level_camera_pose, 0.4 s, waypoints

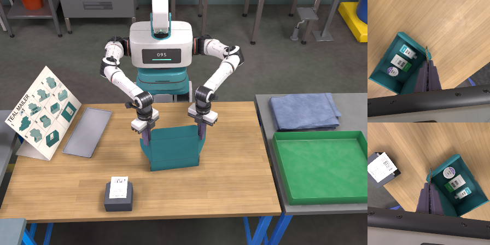R -142 1286 1044, 0 100 -6, 62 4 78, 2. L 111 1287 1087, 1 100 -6, 83 -4 -55, 2. Base. Camera 1491, 2 74 67, 100 -2 0
R464821511500600494562504578002 L528822522501600494583496445002 B500500500

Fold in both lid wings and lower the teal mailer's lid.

R467822516502599487596502529000 L524822525501599487600499502000
